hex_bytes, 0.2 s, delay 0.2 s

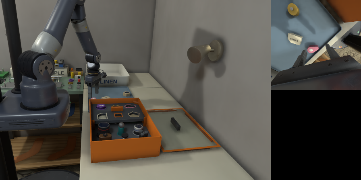R -222 463 1102, 0 100 -1, -32 -1 -95, 67. Base. Camera 533, 2 36 93, 100 -7 0

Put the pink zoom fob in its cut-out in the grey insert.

7E07DB839800800800636800800800
